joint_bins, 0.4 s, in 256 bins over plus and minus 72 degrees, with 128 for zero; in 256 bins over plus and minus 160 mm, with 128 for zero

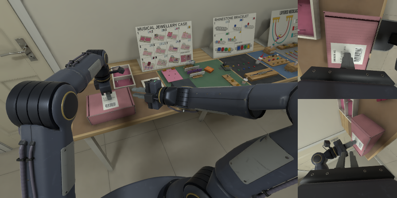R joints -19 5 -16 128 100 31 -30, 465 -77 1008, 66 68 -32, -42 -2 -91, 14. L joints -37 50 -29 63 3 76 -72, 562 49 913, 0 0 -100, -100 -5 0, 0. Torso joints 405. Base. Camera 49 -22 1418, 65 -18 -74, -27 -96 0

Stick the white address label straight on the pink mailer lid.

130 121 126 125 107 130 147 33 129 129 129 130 128 125 128 0 128 128 128 128
